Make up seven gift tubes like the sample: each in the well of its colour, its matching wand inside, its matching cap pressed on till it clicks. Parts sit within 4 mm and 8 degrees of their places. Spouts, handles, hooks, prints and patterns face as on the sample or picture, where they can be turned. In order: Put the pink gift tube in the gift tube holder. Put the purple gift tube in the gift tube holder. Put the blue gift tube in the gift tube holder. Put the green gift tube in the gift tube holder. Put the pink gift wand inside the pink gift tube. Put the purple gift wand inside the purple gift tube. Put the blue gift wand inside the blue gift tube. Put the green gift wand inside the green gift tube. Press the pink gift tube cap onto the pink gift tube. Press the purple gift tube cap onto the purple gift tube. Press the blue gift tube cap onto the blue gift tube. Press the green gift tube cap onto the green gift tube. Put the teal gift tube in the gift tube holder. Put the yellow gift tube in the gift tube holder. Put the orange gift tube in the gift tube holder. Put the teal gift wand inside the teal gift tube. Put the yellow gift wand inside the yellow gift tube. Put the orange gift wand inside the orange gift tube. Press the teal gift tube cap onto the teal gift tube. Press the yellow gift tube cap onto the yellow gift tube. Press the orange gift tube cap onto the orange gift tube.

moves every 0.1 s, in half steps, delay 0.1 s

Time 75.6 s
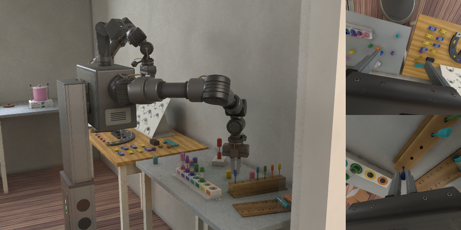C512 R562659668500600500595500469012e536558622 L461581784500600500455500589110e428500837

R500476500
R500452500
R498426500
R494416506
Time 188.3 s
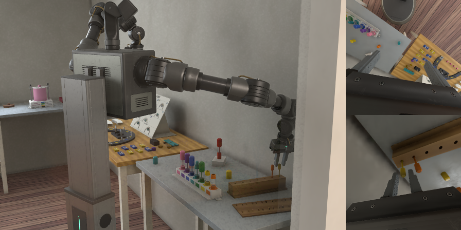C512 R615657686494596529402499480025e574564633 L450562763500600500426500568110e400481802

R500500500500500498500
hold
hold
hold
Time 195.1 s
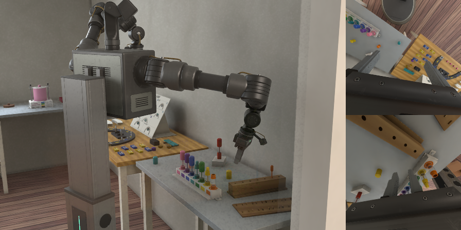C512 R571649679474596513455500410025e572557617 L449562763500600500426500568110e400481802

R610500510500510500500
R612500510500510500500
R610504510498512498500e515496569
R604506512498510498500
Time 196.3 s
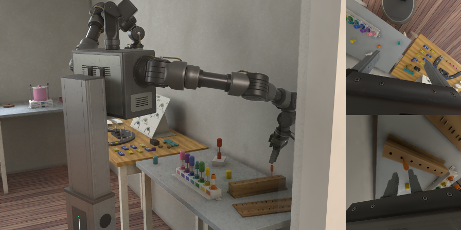C512 R606651683476596516445500416025e576559641 L449562763500600500426500568110e400481802

hold
R500502500500502500519
R500504498
R500508498
R500512498
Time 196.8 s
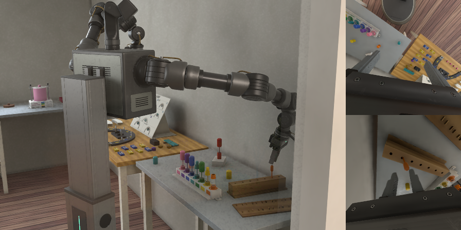C512 R606652683476596516445500417043e576559641 L450562763500600500426500568110e400481802

R500520500
R500524500
R500524500
R500520500
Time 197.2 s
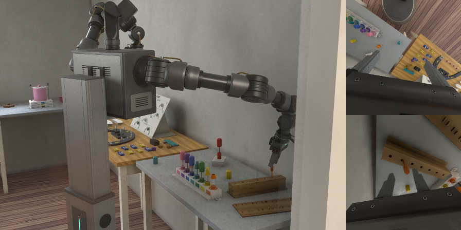C512 R606655683476596516445500417044e576561642 L450562763500600500426500568110e400481802

hold
R498504500
hold
hold
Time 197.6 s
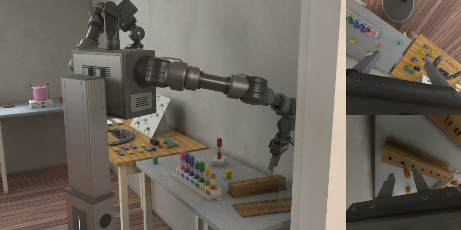C512 R606658683476596516445500417044e575563643 L450562763500600500426500568110e400481802

hold
R500500500500500500466
hold
hold
hold
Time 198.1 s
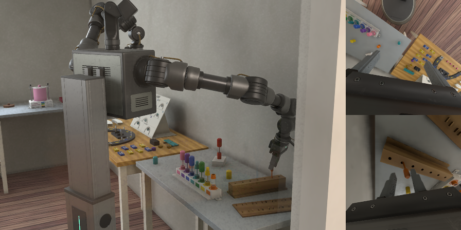C512 R606658683476596516445500417028e575563643 L450562763500600500426500568110e400481802

hold
hold
R500490500
R500476500
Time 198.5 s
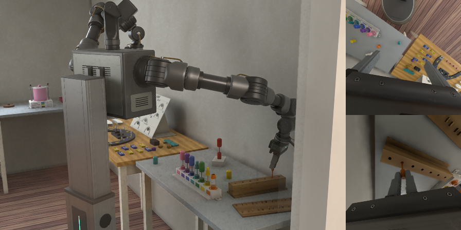C512 R606658683476596516445500417012e575563643 L450562763500600500426500568110e400481802

R500452500
R500426500
R494418500500496500500
R484430495500492500500e501450466
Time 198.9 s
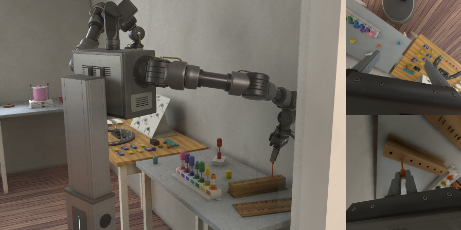C512 R606648683476596516445500417012e576558640 L450562763500600500426500568110e400481802

R458450490500486500500e500458452
R427466481498476500500e492470436
R405474474498470500500e489478430
R393478470500466498500e489486428
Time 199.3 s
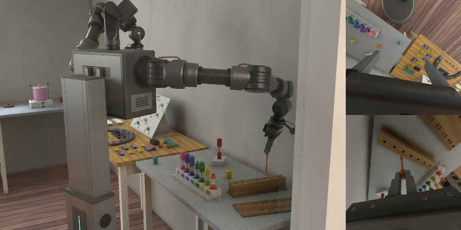C512 R594638680475596512458500409012e576549627 L450562763500600500426500568110e400481802

R391478472500464500500
R389482472500464500500e488486450
R389482472500464502500e490480460
R389486472500464502500
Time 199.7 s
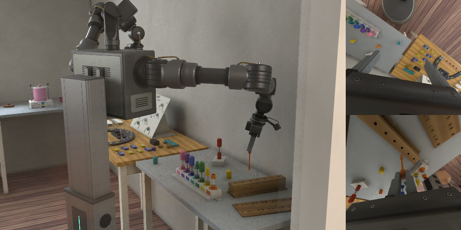C512 R575634675474596506477500403012e574547618 L449561763500600500426500568110e400481802

R387488472500464502500
R387488472498464502500
R389490470498464504500
R395494472500466504500
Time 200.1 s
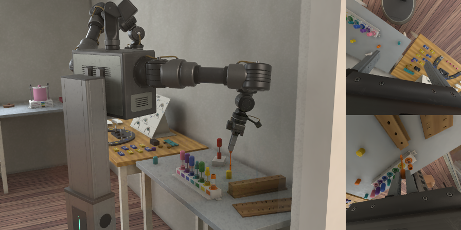C512 R553632669473596499501500400012e572546612 L450562763500600500426500568110e400481802

R411502479500472504500
R434508486500480504500
R464508493500488504500
R484506495
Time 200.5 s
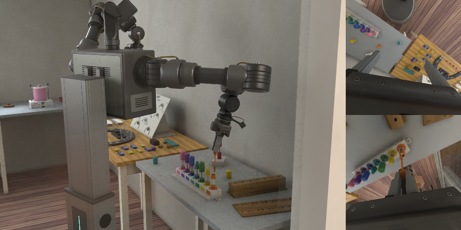C512 R537632665472596494519500402012e572547613 L449562763500600500426500568110e400481802

hold
R500500500
hold
R500500500
R500512500
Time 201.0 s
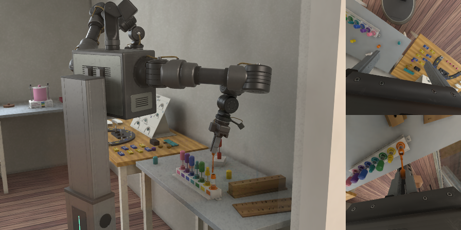C512 R537633664471596494520500402012e572547613 L450562763500600500426500568110e400481802

R500526498
R500552498
R500576498e505526524
R500590500e505534526
